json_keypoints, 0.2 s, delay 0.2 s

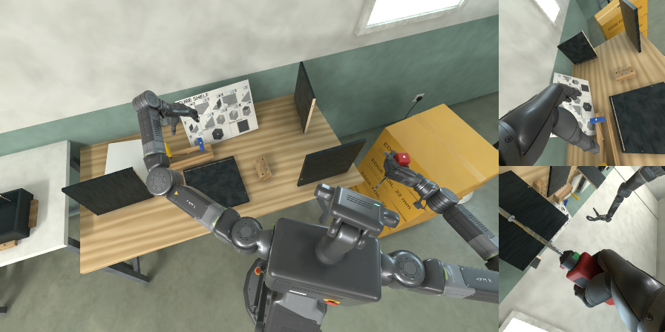R 450 -243 1178, 97 26 0, -26 97 0, 0, tips 16 33 121, 23 53 123, 5 40 115, -12 49 120, -27 91 108. L 447 600 1150, 0 0 -100, -77 64 0, 96, tips 15 12 123, 21 -106 124, 4 -106 125, -13 -107 122, -28 -104 102. Base. Camera -200 155 2033, 50 13 -86, 22 -98 -2
{"right": {"points": [334.1, -274.3, 1178.0, 452.6, -253.0, 1178.1, 447.4, -233.7, 1178.2], "thumb": [16.3, 33.2, 121.0], "index": [23.4, 52.6, 123.4], "middle": [5.0, 39.7, 114.7], "ring": [-11.7, 48.6, 120.4], "little": [-26.9, 91.2, 108.5]}, "left": {"points": [447.5, 600.4, 1270.2, 402.7, 637.4, 1150.3, 491.9, 563.2, 1150.2], "thumb": [15.2, 12.1, 123.0], "index": [20.9, -105.8, 124.2], "middle": [3.9, -106.1, 125.0], "ring": [-12.6, -106.7, 121.7], "little": [-28.2, -104.1, 102.4]}, "base": [0.0, 0.0, 0.000]}

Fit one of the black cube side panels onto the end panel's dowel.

{"right": {"points": [333.5, -273.9, 1178.5, 452.0, -252.6, 1178.3, 446.8, -233.2, 1178.3], "thumb": [17.2, 62.5, 109.0], "index": [19.1, 35.0, 115.5], "middle": [5.0, 36.6, 112.4], "ring": [-10.9, 44.3, 118.1], "little": [-27.2, 91.6, 108.7]}, "left": {"points": [446.5, 600.4, 1270.5, 402.1, 637.3, 1150.5, 490.9, 563.5, 1150.5], "thumb": [15.1, 11.6, 123.2], "index": [21.5, -105.8, 124.0], "middle": [3.8, -106.3, 125.0], "ring": [-12.6, -107.3, 121.7], "little": [-28.1, -104.3, 102.5]}, "base": [46.9, -98.3, -0.237]}
